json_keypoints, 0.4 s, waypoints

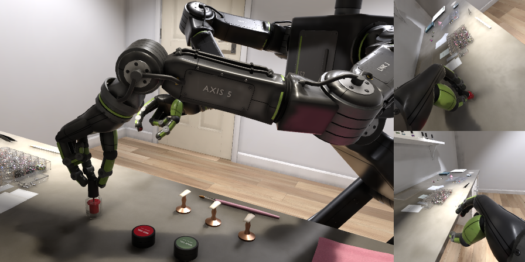R 529 8 88, 61 40 -68, 69 -69 22, 45, tips 16 17 124, 23 77 125, 6 77 125, -10 40 66, -22 39 59. L 661 234 70, 0 1 -100, -79 61 1, 12, tips 15 -30 124, 24 -55 126, 6 -58 125, -10 -43 56, -22 -41 51. Camera 654 796 314, -28 -92 -27, -96 28 6
{"right": {"points": [454.8, -40.8, 169.3, 506.1, 30.2, 81.0, 551.1, -14.7, 95.0], "thumb": [15.5, 16.7, 124.5], "index": [23.5, 76.6, 125.3], "middle": [6.4, 76.9, 125.1], "ring": [-9.8, 40.2, 66.1], "little": [-21.6, 39.2, 59.4]}, "left": {"points": [660.7, 232.4, 190.3, 648.1, 243.8, 70.4, 673.1, 224.4, 70.1], "thumb": [14.5, -29.8, 124.3], "index": [23.8, -55.0, 125.5], "middle": [5.8, -57.8, 125.4], "ring": [-10.2, -42.7, 55.6], "little": [-21.8, -41.5, 51.2]}}

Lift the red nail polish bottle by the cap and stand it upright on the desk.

{"right": {"points": [454.7, -40.8, 169.3, 505.9, 30.3, 81.1, 551.0, -14.8, 95.1], "thumb": [15.4, 16.8, 124.5], "index": [23.4, 76.4, 125.2], "middle": [6.3, 77.7, 124.6], "ring": [-9.9, 40.3, 65.7], "little": [-21.4, 39.2, 59.5]}, "left": {"points": [661.4, 231.9, 189.8, 639.2, 250.6, 70.1, 683.2, 216.6, 69.6], "thumb": [14.4, -21.8, 124.3], "index": [23.7, -71.8, 125.5], "middle": [5.8, -70.8, 125.4], "ring": [-10.1, -41.0, 62.6], "little": [-21.9, -40.2, 55.7]}}
